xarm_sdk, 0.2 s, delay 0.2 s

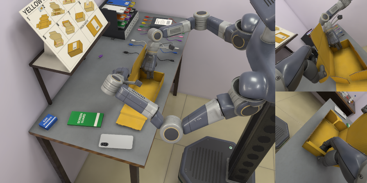R 518 -114 34, 1 -15 -99, 3 99 -15, 4, tips 16 39 124, 23 58 124, 6 58 122, -10 43 54, -22 41 51. L 589 101 162, -2 -35 -94, -19 92 -34, 6, tips 19 -31 106, 18 -61 106, 7 -44 66, -10 -41 59, -21 -40 53. Base. Camera 273 907 1005, 21 -65 -73, -96 -29 -2
right.set_servo_cartesian([518.1, -113.9, 34.4, -171.3, 1.0, 178.6])
right.set_gripper_position(35)
right.move_thumb(15.8, 39.2, 124.1)
right.move_index(22.7, 58.5, 123.7)
right.move_middle(5.8, 57.8, 122.4)
right.move_ring(-9.7, 43.3, 53.8)
right.move_little(-21.9, 41.4, 50.9)
left.set_servo_cartesian([588.6, 100.6, 162.3, -159.9, -4.9, -169.9])
left.set_gripper_position(55)
left.move_thumb(18.5, -31.2, 105.7)
left.move_index(18.2, -61.1, 106.4)
left.move_middle(6.6, -43.8, 65.8)
left.move_ring(-9.8, -40.6, 58.7)
left.move_little(-21.3, -40.2, 53.2)
base.move(0.0, 0.0, 0.0)

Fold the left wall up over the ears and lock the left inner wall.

right.set_servo_cartesian([517.6, -115.9, 26.5, -171.4, 0.1, 178.3])
right.set_gripper_position(0)
right.move_thumb(18.4, 68.2, 110.0)
right.move_index(21.6, 50.0, 120.7)
right.move_middle(5.9, 50.9, 119.0)
right.move_ring(-10.6, 43.5, 56.1)
right.move_little(-21.3, 41.1, 51.4)
left.set_servo_cartesian([589.1, 99.9, 161.2, -159.0, -0.6, -176.8])
left.move_thumb(17.5, -30.7, 106.5)
left.move_index(18.1, -61.0, 107.6)
left.move_middle(6.6, -43.7, 68.5)
left.move_ring(-10.2, -41.1, 62.2)
left.move_little(-20.7, -39.7, 55.7)
